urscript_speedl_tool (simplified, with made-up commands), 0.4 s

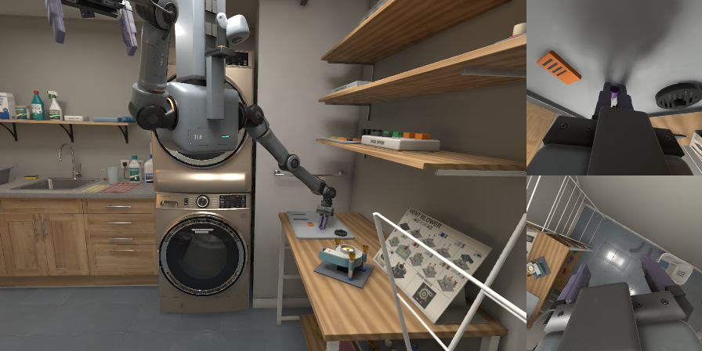R -280 -130 488, 30 90 -31, -72 0 -69, 94. L 371 603 1547, -20 94 -28, 80 0 -59, 15. Base. Camera 1515, 1 19 98, 100 -3 0

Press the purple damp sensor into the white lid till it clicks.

right: speedl(in_tool([0.000, 0.000, 0.000, 0.00, 0.00, 0.00]), a=5)
right: rq_move(0)
left: speedl(in_tool([-0.012, 0.002, -0.025, 0.00, 0.00, 0.00]), a=5)
left: rq_move(254)
set_base([0.000, 0.000, 0.000])
